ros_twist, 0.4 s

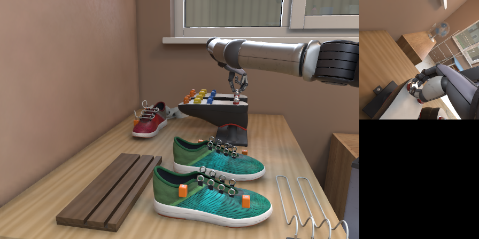R -146 -612 172, 0 0 -100, -60 80 0, 11, tips 12 26 104, 20 50 106, 5 50 105, -8 36 47. Base. Camera 855 112 382, -66 -70 -27, -73 68 0

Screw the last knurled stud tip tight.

twist: {linear: {x: 0.001, y: -0.001, z: 0.000}, angular: {x: -0.03, y: 0.00, z: 0.64}}
gripper: {position: 0.019}
thumb: {thumb_x: -0.003, thumb_y: -0.031, thumb_z: 0.006}
index: {index_x: 0.003, index_y: 0.024, index_z: 0.005}
middle: {middle_x: 0.000, middle_y: 0.016, middle_z: 0.003}
ring: {ring_x: 0.000, ring_y: 0.000, ring_z: 0.000}
cmd_vel: {linear: {x: 0.000, y: 0.000}, angular: {z: 0.000}}
